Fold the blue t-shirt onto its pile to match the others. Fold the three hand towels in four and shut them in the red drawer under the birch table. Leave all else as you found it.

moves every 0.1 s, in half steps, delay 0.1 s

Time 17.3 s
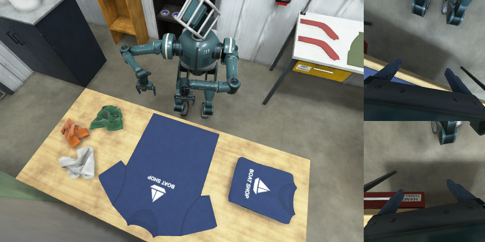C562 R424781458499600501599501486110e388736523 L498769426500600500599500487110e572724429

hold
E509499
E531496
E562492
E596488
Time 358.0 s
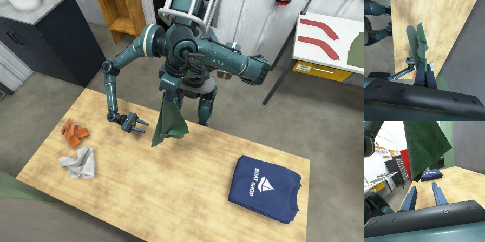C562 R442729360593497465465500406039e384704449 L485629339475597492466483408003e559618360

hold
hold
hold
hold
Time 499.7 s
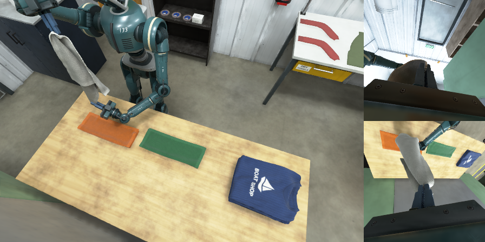C562 R370615412523586455597482515004e313618469 L356725402414459530467500406003e462730429

hold
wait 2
R492506502502504499500 L509494496498500496500
R479512503503508496500 L520488490496500491500
R465522506505512493500 L534482484494500483500
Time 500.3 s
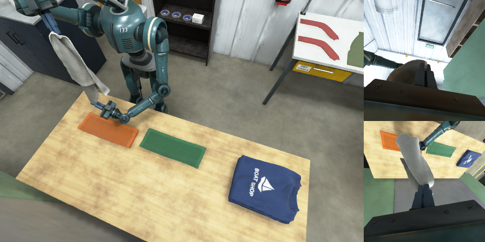C562 R370615412523587455597482514004e312618469 L356725402413460530467500406003e463730428

R456528506509516491500e465518519 L546478480493500477500
R447536505511520490500 L557472475490500474500
R442540508512524488500 L560466473488500470500
R442544508512524488500 L559464474489500468500
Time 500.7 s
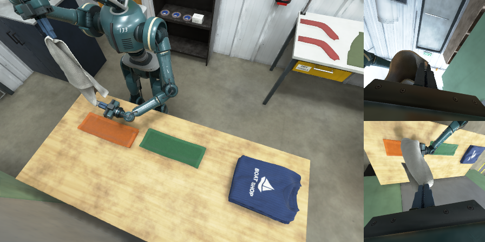C562 R361621413523588458597476501004e305622473 L365720398408476531468500405003e477723423

R442544508512524488500 L557462475489500468500
R445546506512526488500 L553462477489502468500
R449546505514526487500 L545462478487502468500
R453548505514526487500 L538462482488500470500
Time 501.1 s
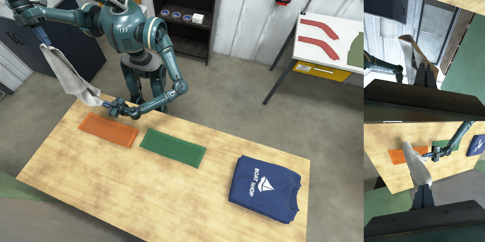C562 R349631414523589461593467482004e296629478 L377712392405500532468500405003e492708415

R457548503513526485500 L534460484488500470500
R459548502512524483500 L533458486487502473500
R457552503512524483500 L531456485485504474500
R457556503513526481500e472534534 L529454486485504474500
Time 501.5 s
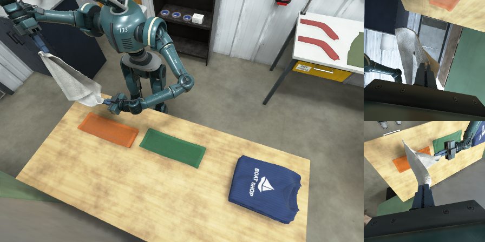C562 R339641415526590465583460462004e290637482 L385703389408523531467498406003e500693411

R459556502513526481500 L526452485485504474500
R461556501513526481500 L525452488485502474500
R464556499511526481500 L525452488486502476500
R469558500511526481500 L523450489486504476500
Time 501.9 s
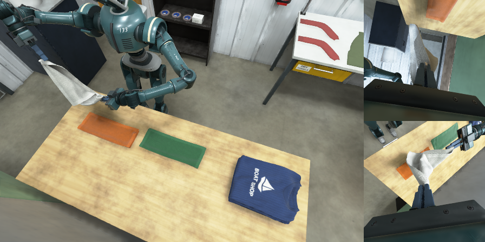C562 R331653415532589468569454443004e284644489 L391693386415543530465495407003e501680408

R471556500513524481500 L520450490486504476500
R475554499513524481500 L516450492485502474500
R480554496513526481500 L514450491485502474500
R491550495513524481500 L509452496485504478500
